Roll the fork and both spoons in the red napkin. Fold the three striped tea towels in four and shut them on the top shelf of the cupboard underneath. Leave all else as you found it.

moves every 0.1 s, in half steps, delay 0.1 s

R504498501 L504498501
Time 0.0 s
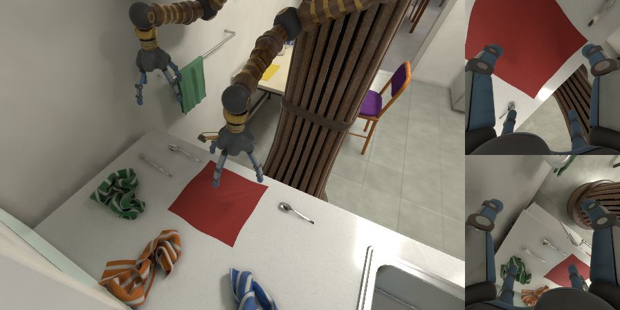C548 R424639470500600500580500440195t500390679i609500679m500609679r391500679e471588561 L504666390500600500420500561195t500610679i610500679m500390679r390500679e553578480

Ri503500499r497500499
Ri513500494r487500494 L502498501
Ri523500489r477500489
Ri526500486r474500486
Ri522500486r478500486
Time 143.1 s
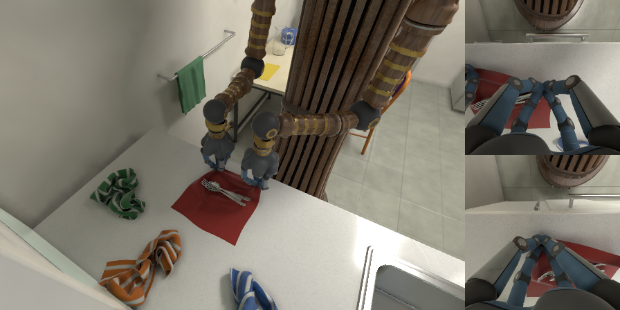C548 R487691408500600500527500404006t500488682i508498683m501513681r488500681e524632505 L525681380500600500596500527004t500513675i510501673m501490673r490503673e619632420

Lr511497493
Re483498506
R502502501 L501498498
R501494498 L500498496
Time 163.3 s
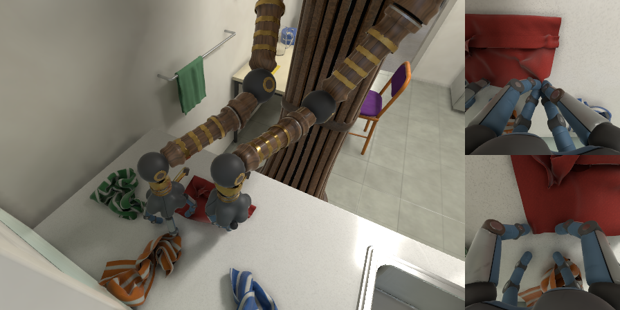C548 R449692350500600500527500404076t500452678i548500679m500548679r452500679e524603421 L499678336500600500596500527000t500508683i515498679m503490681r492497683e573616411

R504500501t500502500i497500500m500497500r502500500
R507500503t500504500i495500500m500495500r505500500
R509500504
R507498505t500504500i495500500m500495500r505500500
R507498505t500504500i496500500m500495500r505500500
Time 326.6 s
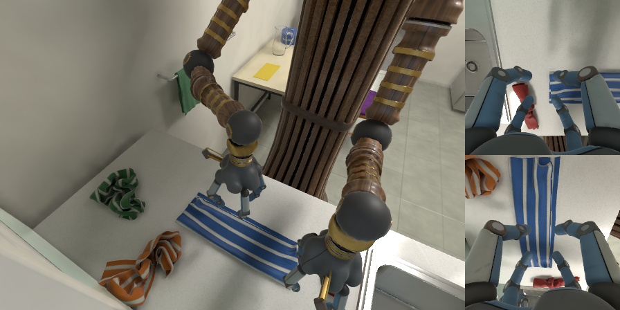C548 R505659348495600492596506527072t500454679i546500679m500546679r454500679e472602450 L552659290493599488404490474066t500543679i543500679m500457679r457500679e608623384

R476498495 L492504533501522496500
R472498494 L493506536501528496500
R469498490 L491506540503530497500
R469498490 L491506541503530497500
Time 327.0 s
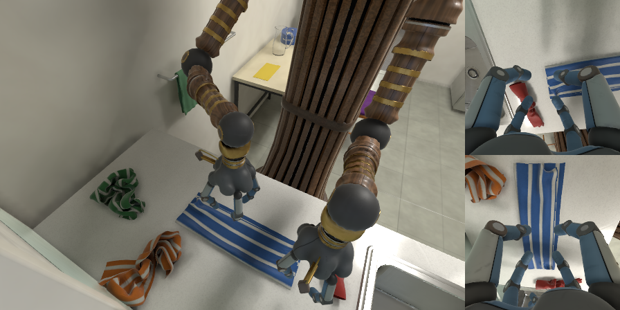C548 R500659346495600493596506527070t500455679i545500679m500545679r455500679e470600450 L550661297494599490401493492069t500544679i545500679m500455679r456500679e609624386

R469498490 L491506541503530497500
R468500490 L491506541503530497500
R469498490 L491506541501530496500
R469498490 L490508543502530494500
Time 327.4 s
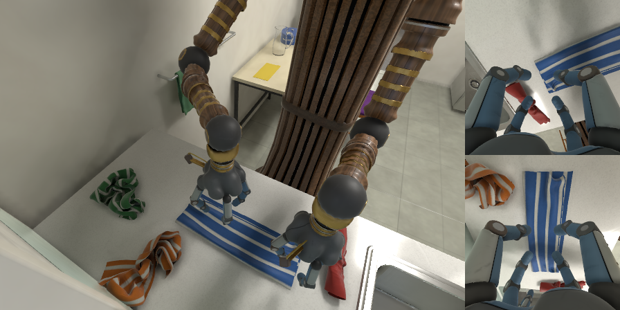C548 R493659343496600493596506527070t500455679i545500679m500545679r455500679e468598449 L547662306494600494401495515070t500544679i545500679m500455679r455500679e610626390

R469498490 L490508543504530495500
R469498490 L491506541503530497500
R469498490 L491506541503530497500
R469498490 L490506543503530497500
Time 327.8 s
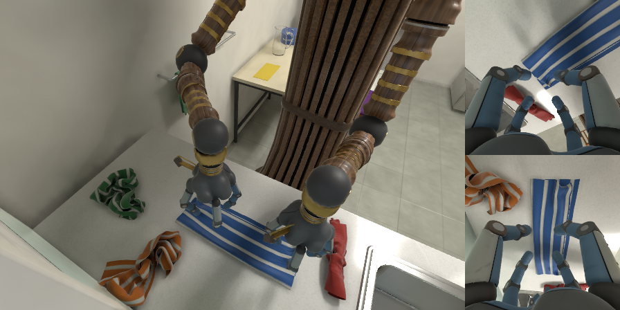C548 R486659340496600493596506527070t500455679i545500679m500545679r455500679e467596447 L545664315496600497407498537070t500544679i545500679m500455679r455500679e611627393

R469498490 L490508543504528495500
R469498490 L488508543502530494500
R470498489 L484510541501530496500
R470498489 L480512542503530499500
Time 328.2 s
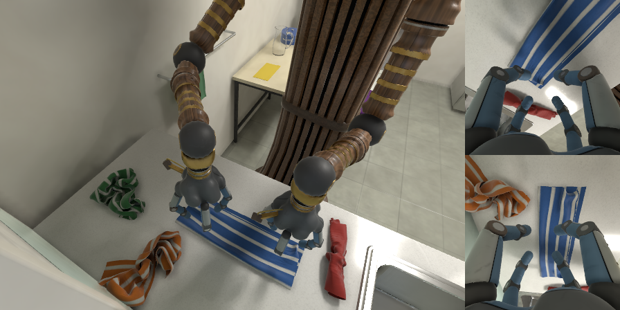C548 R479659337496600493596506527070t500455679i545500679m500545679r455500679e465594446 L542666324499600499418500557070t500544679i545500679m500455679r455500679e612628397

R472498489 L472516545503530499500
R475500486 L466518545501530498500
R479504481 L459520544500530500500
R485506477497500501500 L458522544500530500500
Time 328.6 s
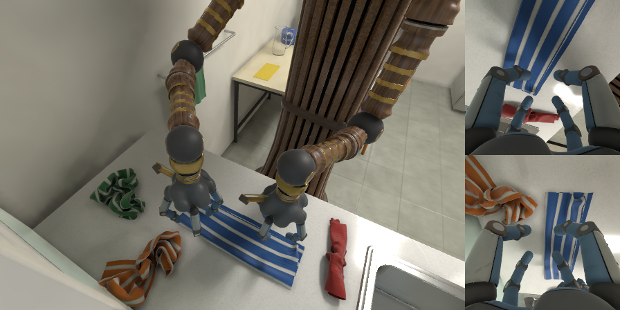C548 R473660334496600493596506527070t500455679i545500679m500545679r455500679e464591444 L535670333501600500433501574070t500544679i545500679m500455679r455500679e611628399

R491506473495500502500 L458524544500530500500
R494508472495500502500e505484476 L458522544499530502500
R495508473497500503500 L458522544501530503500
R495508474497500503500 L460520543501530503500
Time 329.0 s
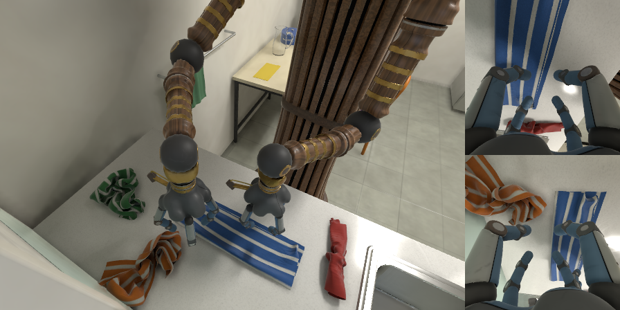C548 R470662328495599491596508527070t500455679i545500679m500545679r455500679e465588439 L526676343501600500452501588070t500544679i545500679m500455679r455500679e610628401

R496506477495500502500 L467518537500526500500
R497506480 L470516534500522500500e492498488
R497504486 L476512525501516503500
R500502489 L485508518501512503500
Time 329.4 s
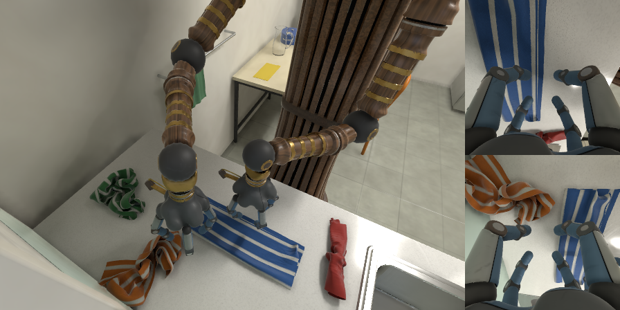C548 R469664323494599489596509527070t500455679i545500679m500545679r455500679e467586435 L519679349501600500468501595070t500544679i545500679m500455679r455500679e608628400

R502500494 L491502512
hold
hold
hold
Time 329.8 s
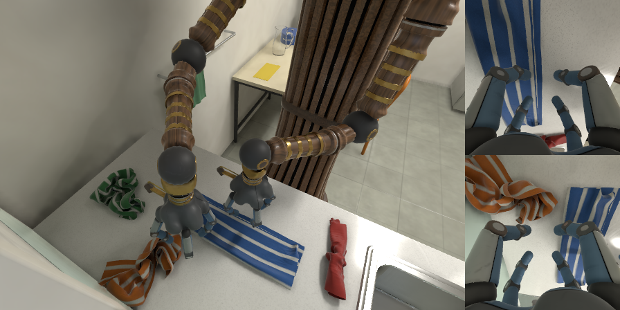C548 R469664321494599488596509527070t500455679i545500679m500545679r455500679e468586433 L516681352500600500473500596070t500544679i545500679m500455679r455500679e607628400

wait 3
R501498503 L503500499
hold
L502498501
hold
hold
L502508501
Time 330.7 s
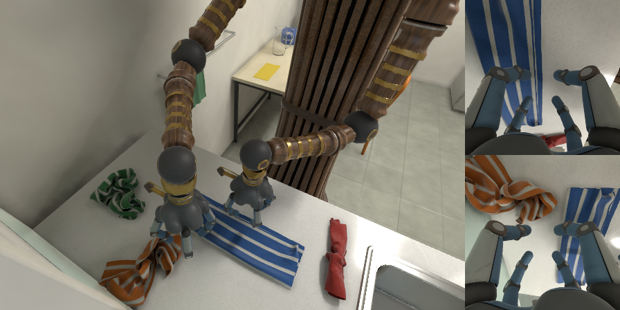C548 R469664321493599488596509527070t500455679i545500679m500545679r455500679e467586434 L516681351500600500473500596070t500544679i545500679m500455679r455500679e607628400

L502518501
L502528501
L502534501
L502534501
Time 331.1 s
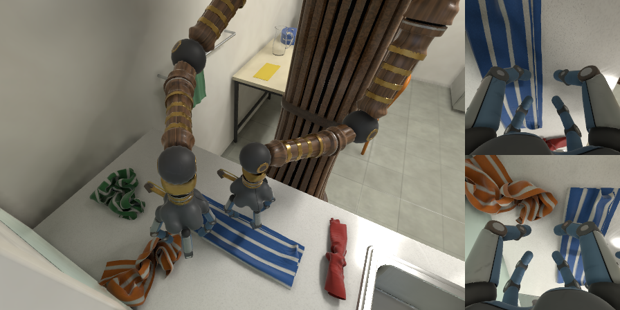C548 R469664321493599488596509527070t500455679i545500679m500545679r455500679e467586434 L516685351500600500473500596070t500544679i545500679m500455679r455500679e608628400

L501528503
L501520503
L502514501
hold
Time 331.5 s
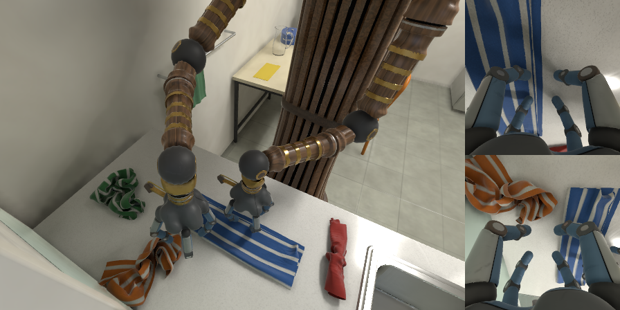C548 R469664321493599488596509527070t500455679i545500679m500545679r455500679e467586434 L516691351500600500473500596070t500544679i545500679m500455679r455500679e608628401

hold
hold
L502502501t500495500i496499500m500505500r506500500
L501502498
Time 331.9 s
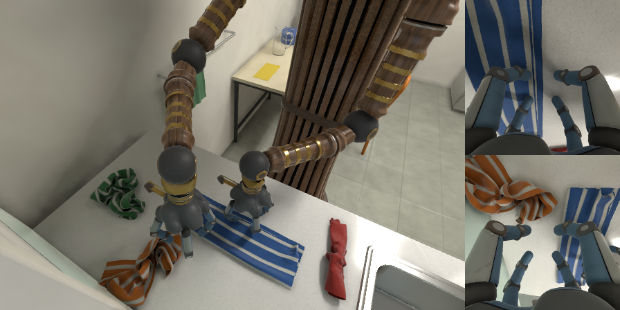C548 R469664321493599488596509527070t500455679i545500679m500545679r455500679e467586434 L516692351499600500473500596069t500544679i544501679m500456679r456500679e608628401

L501502498t500495500i496499500r506500500
L501502498t500495500i496500501m501505500r506500500
L501502498t500495500i496500501m501505500r506500500
L501502498t500495500r506500499
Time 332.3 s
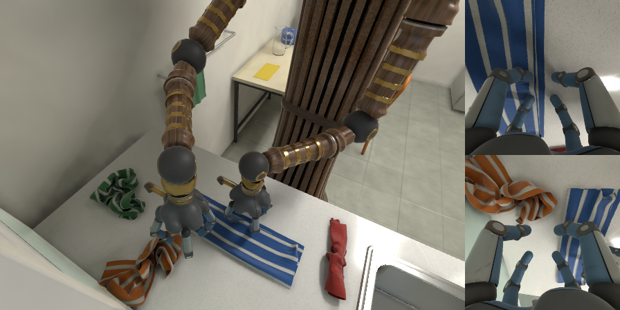C548 R469664321493599488596509527070t500455679i545500679m500545679r455500679e467586434 L515692350499600500473500596056t500538679i539501679m499462679r463500679e608628401

L501502498t500495500i495499500m501505500r506500499
L501502498t500495500i495499500m500505500r506500500
L499502497t500495500
L499502497t500495500i496499500m500505500r505500500
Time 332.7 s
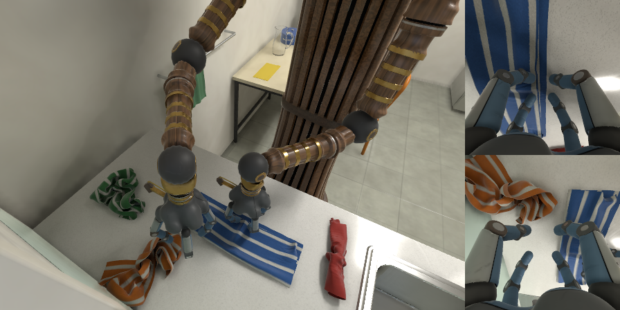C548 R469664321493599488596509527070t500455679i545500679m500545679r455500679e467586434 L515692349499600500473500596045t500531679i534501678m499467679r470500679e607628400

L501502498t500495500i496499501m501505500r505500500
L501502498t500495500i497499501r506500500
L501502498t500495500i496499501m501505500r505500500
L501502498t500495500i496499500m501504500r506500500
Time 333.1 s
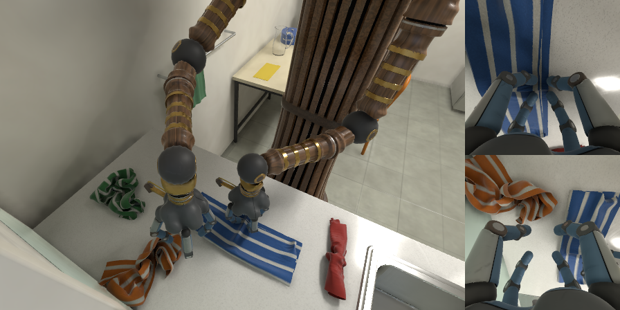C548 R469664321493599488596509527070t500455679i545500679m500545679r455500679e467586434 L514692349499600500473500596034t500525679i528501678m499472679r475500679e607628399

L499502497t500495500i496499500m501504500r506500499
L499502497t500495500i496499500m500505500r506500499
L501500498t500495500i497499501r506500500
L501500498t500495500i497499501m500504500r505500500
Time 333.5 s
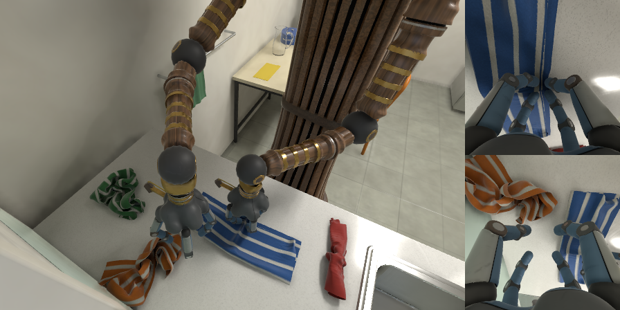C548 R469664321493599488596509527070t500455679i545500679m500545679r455500679e467586434 L514692348500600500473500596023t500519679i523501678m500477679r481500679e606627398

L499500497t500495500i496499501m500505500r506499500
L499502497t500494499i495500500m500505500r506499499
L501502496t500493499i495500500m500505500r506499499
L501502496t500494499i499501500m500506500r507500499
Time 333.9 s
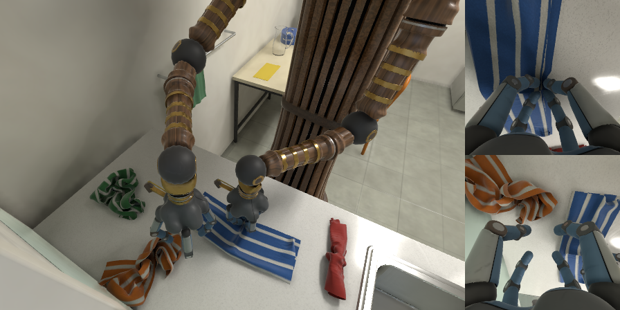C548 R469664321493599488596509527070t500455679i545500679m500545679r455500679e467586434 L513691347500600500473500596015t500516680i520499679m500481679r486500680e605627398

L500500496t500498499m500506500r507500499
Lm500507499r503500498
Lm500508499
L500502500m500508498r502500498
